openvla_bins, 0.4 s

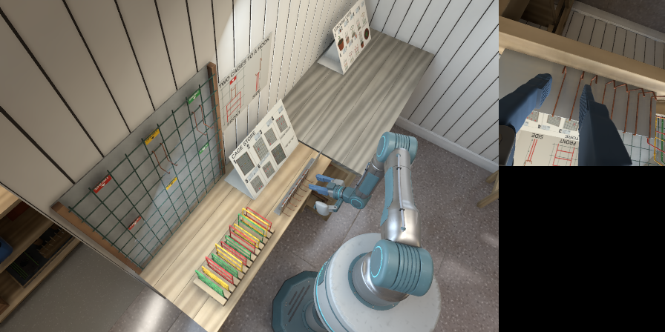R 306 98 1574, -71 -16 69, -57 70 -43, 50. Base. Camera 1467, 2 -50 -87

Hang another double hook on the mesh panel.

118 129 141 128 128 128 141 128 128 128
